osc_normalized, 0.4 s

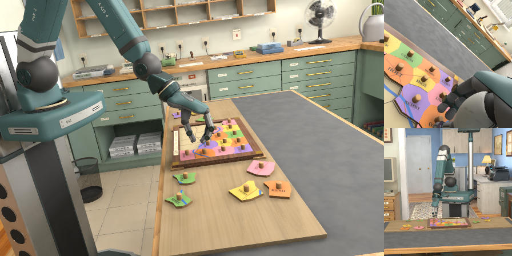R 538 29 67, 0 -5 -100, 99 10 0, 13, tips 15 33 125, 24 61 125, 6 61 125. Camera 814 -698 377, -35 87 -34, 94 33 -12

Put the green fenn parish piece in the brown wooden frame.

[0.016, -0.544, -0.012, -0.123, -0.017, -0.109, 0.72, 0.000, 0.000, 0.000, 0.000, 0.000, 0.000, 0.000, 0.000, 0.000]
